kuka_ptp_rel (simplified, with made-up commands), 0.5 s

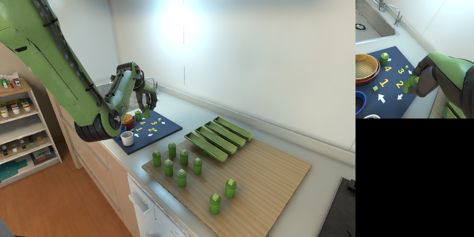R joints 6 13 101 -73 26, 516 -262 154, 0 3 -100, 92 -38 -1, 24, tips 15 26 124, 21 65 126, 3 65 125, -12 59 122. Torso joints 924. Base. Camera -266 -493 532, 87 9 -48, 9 -100 -3

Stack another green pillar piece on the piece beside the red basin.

PTP_REL {A1 15.58, A2 -8.89, A3 -21.06, A4 8.70, A5 -16.66}
GRIP(9.1)
